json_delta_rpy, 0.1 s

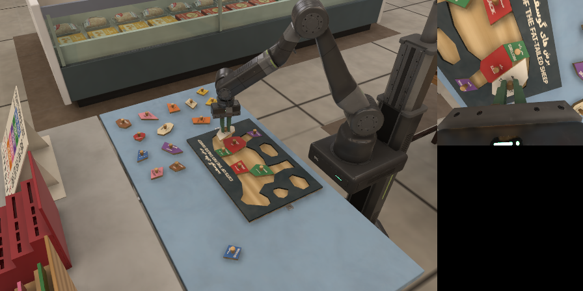R 466 -316 86, 0 0 -100, 96 -27 0, 13. Base. Camera 1024 684 945, -36 -68 -64, -88 47 -1

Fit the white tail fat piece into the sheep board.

{"arm": {"position": {"x": -0.8, "y": -11.8, "z": -9.2}, "rotation": {"roll": 0.4, "pitch": 0.1, "yaw": -4.4}, "grip": 0.00}}
